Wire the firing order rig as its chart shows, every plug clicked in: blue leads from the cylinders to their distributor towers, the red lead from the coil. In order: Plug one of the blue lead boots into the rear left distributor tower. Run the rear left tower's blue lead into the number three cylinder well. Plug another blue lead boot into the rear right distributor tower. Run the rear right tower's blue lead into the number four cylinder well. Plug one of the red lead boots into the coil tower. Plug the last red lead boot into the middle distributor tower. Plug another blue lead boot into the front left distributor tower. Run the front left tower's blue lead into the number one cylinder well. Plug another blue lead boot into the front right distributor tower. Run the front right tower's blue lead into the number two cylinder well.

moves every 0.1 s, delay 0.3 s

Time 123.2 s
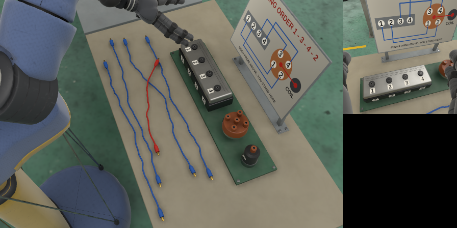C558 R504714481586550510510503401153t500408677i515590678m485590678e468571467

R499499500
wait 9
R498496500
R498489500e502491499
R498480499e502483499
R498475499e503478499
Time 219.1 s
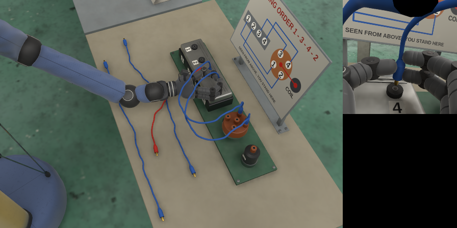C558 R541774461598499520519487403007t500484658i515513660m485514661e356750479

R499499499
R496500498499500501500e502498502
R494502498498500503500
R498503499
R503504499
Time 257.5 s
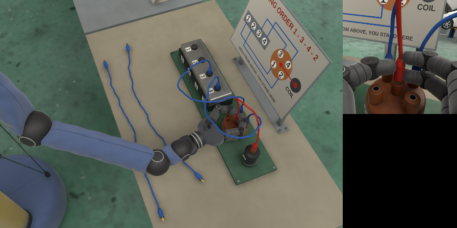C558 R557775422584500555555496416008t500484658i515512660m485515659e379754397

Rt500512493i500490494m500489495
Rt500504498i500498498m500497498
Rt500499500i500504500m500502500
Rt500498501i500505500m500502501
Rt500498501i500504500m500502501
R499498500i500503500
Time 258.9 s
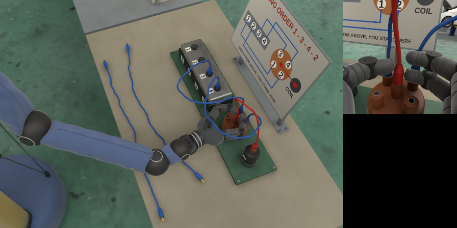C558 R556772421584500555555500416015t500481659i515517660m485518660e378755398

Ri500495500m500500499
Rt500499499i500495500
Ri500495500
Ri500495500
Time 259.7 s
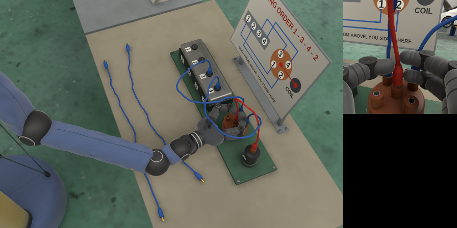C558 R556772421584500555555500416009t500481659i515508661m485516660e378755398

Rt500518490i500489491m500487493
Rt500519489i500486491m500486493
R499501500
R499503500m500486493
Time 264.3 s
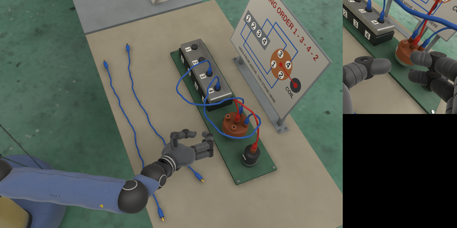C558 R518765394554542573584468456025t500476659i515523660m485524660e363740347

R491497486485488502500
R491498487485489502500
R493500488485489502500e526463475
R495503490484488503500e529454472
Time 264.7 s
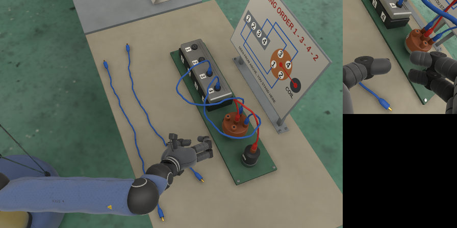C558 R514765388542557570590463476025t500476659i515523660m485524660e370727333

R499506492484488502500e532456478
R501510494485489502500
R503512496485489502500
R504513497485489502500
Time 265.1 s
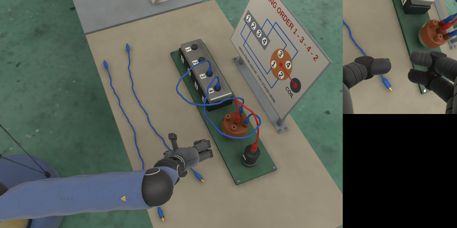C558 R511766381527575560593463504025t500476659i515523660m485524660e379711320

R504513497484489502500
R505513497484489502500
R505514497484489501500
R504514498485489501500
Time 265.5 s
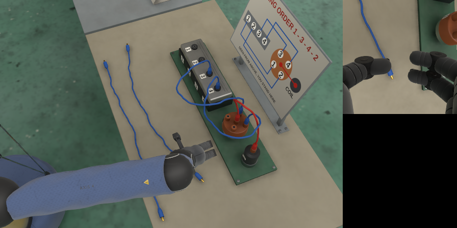C558 R513773379516587546591469527025t500476659i515523660m485524660e392698317

R504514498485489502500
R504514498484489502500
R504516497485490501500
R503518498486490501500
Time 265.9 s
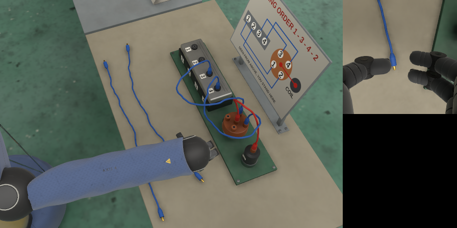C558 R514779376509595530586478546025t500476659i515523660m485524660e404688319

R502519499489492501500
R502518500492495501500
R500516499494497500500
R500512501
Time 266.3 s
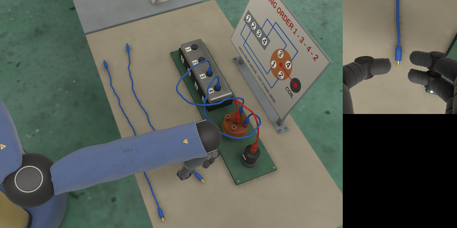C558 R516788374503599510578492562025t500476659i515523660m485524660e416681325

R498508501
hold
hold
hold
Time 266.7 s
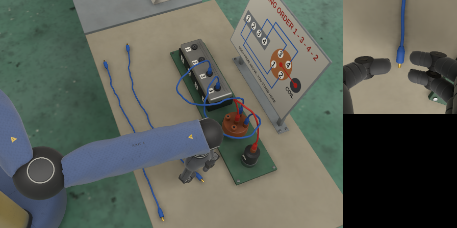C558 R517796373501600501574498567025t500476659i515523660m485524660e421681329

hold
hold
hold
R499498502
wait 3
R499503501t500501499i500499499m500499499
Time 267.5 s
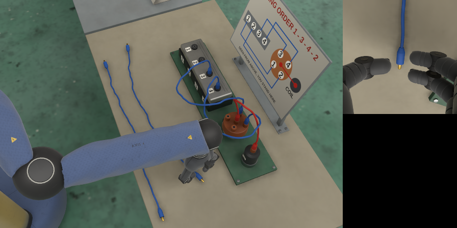C558 R517796374502600501574498567025t500476659i515523660m485524660e421682329

R499509502500501500500t500504498i500496498m500497498
R499515503500502500500t500501499i500498499m500499499e504513512
R499519502t500504498i500497499m500497499e503515513
R498519502499501500500t500506497i500495498m500494498
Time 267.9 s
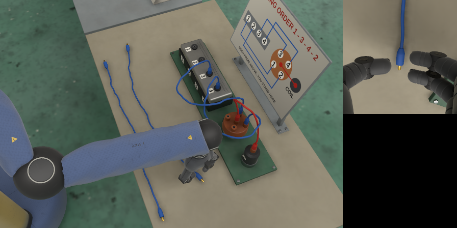C558 R517797374502600501574498567025t500476659i515523660m485523660e421682329

R499516502t500499501i500501501m500500501
R499511502
R499506501t500496503
R499502500m500501501
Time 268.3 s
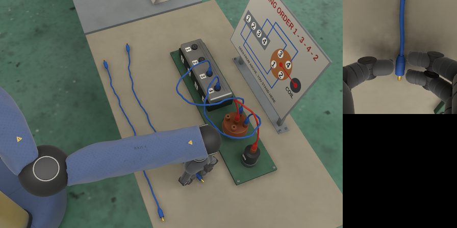C558 R517806374501600501576499565014t500482656i515518658m485519658e421687333

hold
Rt500498501
hold
Rt500503501i500497500m500496500
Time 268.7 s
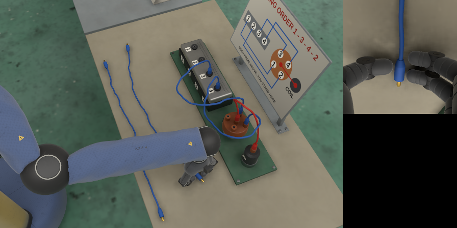C558 R517809375501600501576499565020t500479658i515521660m485521660e421689334

Rt500504501i500496500m500495500
hold
Rt500503501i500496500m500496500
Rt500497501i500496501m500501500
Rt500497501i500496501
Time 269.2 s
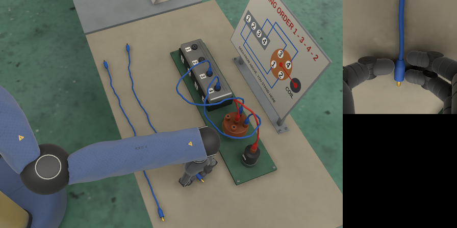C558 R517809375501600501576499565014t500481657i515518659m485518660e421689334

Ri500496500
Ri500496500
Ri500496500
Ri500496501
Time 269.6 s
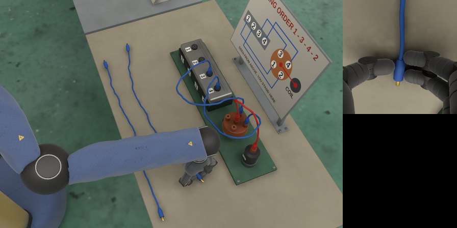C558 R517809375501600501576499565013t500481657i515514660m485518660e421689334

Rt500503499i500499499m500498499
Rt500510496i500494497m500492497
Rt500516492i500489493m500487494
Rt500516491i500487493m500486493
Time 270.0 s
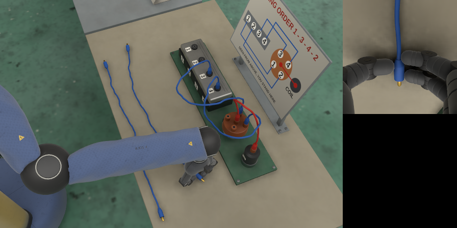C558 R517809375501600501576498565012t500480658i515511660m485518660e421689334

R498499500t500515492
R498496500t500515492
R498491501501501500500
R499485502502502499500i500486493m500486494
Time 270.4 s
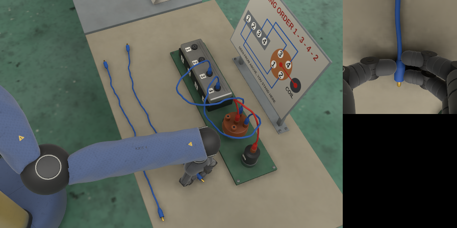C558 R517809375501600501576498565007t500484656i515511659m485516659e421689334

R500481503504504499500
R501479505508506498500
R502478507510508497500
R503479508512510497500t500516491i500485491
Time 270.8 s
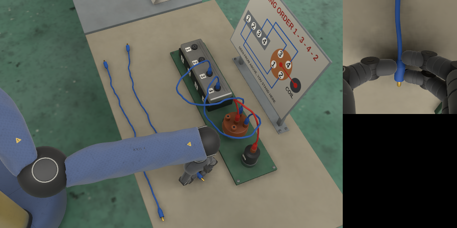C558 R517805375502600503577496563007t500484657i515511660m485516659e420688332

R504480510514511497500
R504482509515512496500
R504482509515512496500
R503482510515512496500
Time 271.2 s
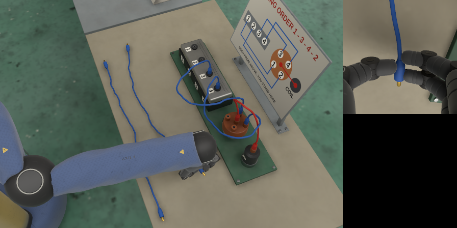C558 R519796378508598518585484551007t500484657i515511660m485516660e413690327

R504482511515512496500
R504483510515512496500
R504483511515512496500
R504484511515512496500
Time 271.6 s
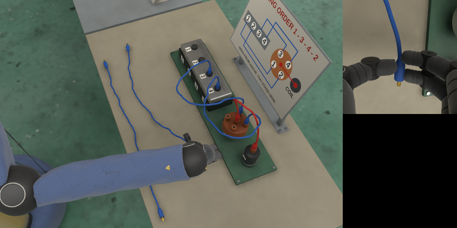C558 R521789383518591536591470529007t500484657i515511660m485516660e403697324

R504484511515512495500
R504484511515512495500
R504483512515512496500
R503484512514512496500e478531520
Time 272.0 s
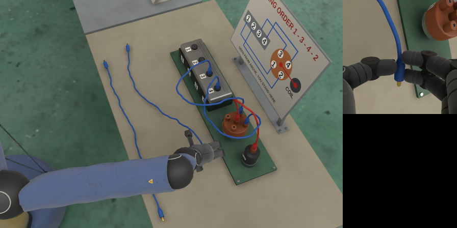C558 R524782387531581550592461505007t500484657i515511660m485516660e392707325

R503484512514512496500e477532522
R504484512515513496500
R504484512515513495500
R504484513515512495500
